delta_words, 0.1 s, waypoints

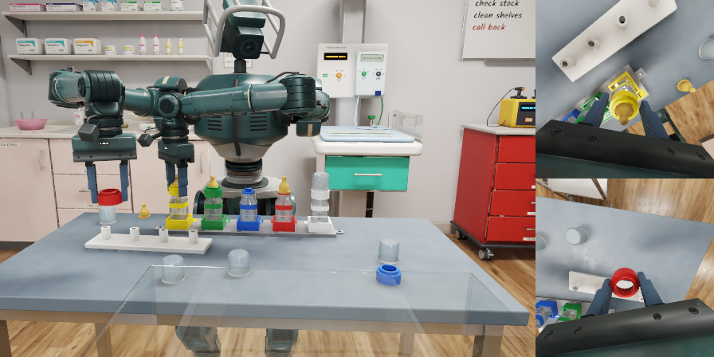R -311 205 742, 0 100 -1, -95 0 -31, 44. L -228 246 956, 0 100 0, -62 0 79, 54. Base. Camera 354, 0 22 98, 100 -1 0

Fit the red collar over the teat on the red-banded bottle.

R right 0 tipaway 0 close 10 L right 0 ccw 54 B500500500
